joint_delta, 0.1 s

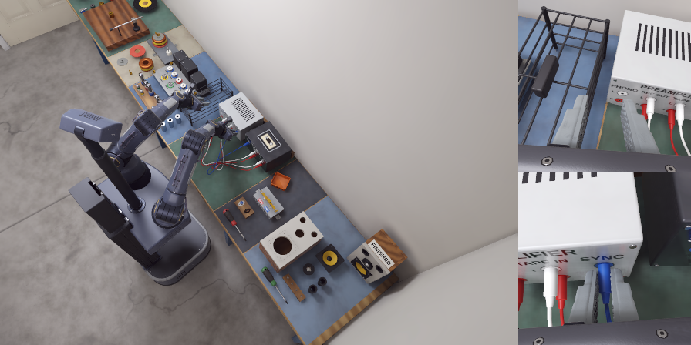R joints -32 60 -10 84 102 -30 97, 636 3 82, 65 -8 -76, -12 -99 0, 12. L joints 123 -53 103 108 100 27 99, 597 202 206, 74 0 -67, 0 -100 0, 33. Torso joints 530. Base. Camera -70 -846 1779, 34 30 -89, 72 -69 4

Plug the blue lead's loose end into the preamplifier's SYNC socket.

R498497500505501498502513 L500500500501500500499500 B500500500
